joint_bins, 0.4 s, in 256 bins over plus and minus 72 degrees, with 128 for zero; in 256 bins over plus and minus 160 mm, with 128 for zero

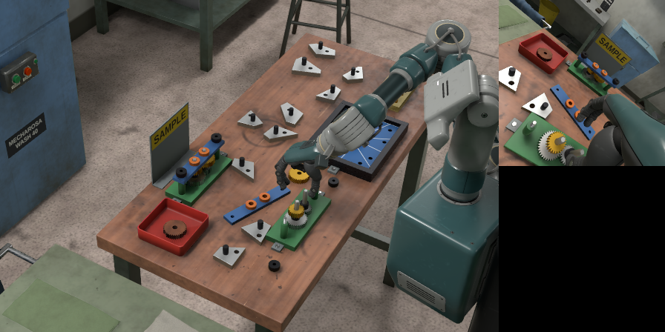R joints 110 43 -106 136 -118 74 -92, 428 -37 107, -2 0 -100, 98 19 -2, 51, tips 15 14 124, 24 80 125, 7 80 125, -10 41 66, -21 39 59. Torso joints 642. Base. Camera -361 1112 1347, 48 -59 -65, -76 -65 3

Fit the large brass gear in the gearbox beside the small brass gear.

128 148 126 116 133 116 96 156 128 128 128 128 128 128 128 128 128 128 128 128 128 128 128 128 128 128 128
